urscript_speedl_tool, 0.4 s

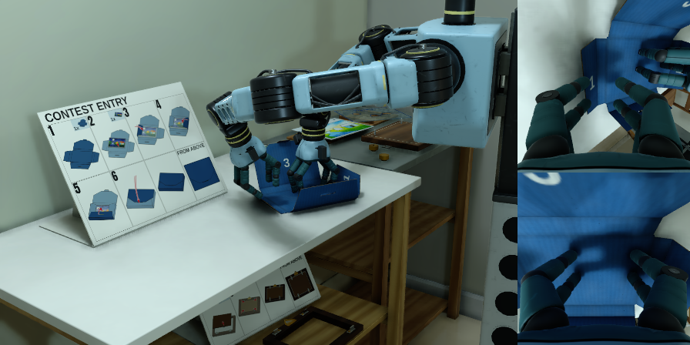R 133 600 1697, 0 100 0, 89 0 46, 70, tips 19 -43 129, 19 43 129, -19 44 129, -19 -43 129. L 5 556 1599, 39 90 20, 80 -44 40, 34, tips 19 23 131, 19 -27 132, -19 -27 132, -19 23 131. Base. Camera 1394, 0 31 95, 100 1 0

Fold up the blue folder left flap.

speedl(in_tool([0.000, 0.001, 0.000, 0.00, 0.00, 0.00]), a=5) # right
rq_move(101) # right
set_thumb([0.000, 0.000, 0.000]) # right
set_index([0.000, 0.000, 0.000]) # right
set_middle([0.000, 0.000, 0.000]) # right
set_ring([0.000, 0.000, 0.000]) # right
speedl(in_tool([0.000, 0.048, 0.008, 0.00, 0.00, 0.00]), a=5) # left
rq_move(197) # left
set_thumb([0.000, 0.000, 0.000]) # left
set_index([0.000, 0.005, -0.003]) # left
set_middle([0.000, -0.007, -0.001]) # left
set_ring([0.000, 0.000, 0.000]) # left
set_base([0.000, 0.000, 0.000])
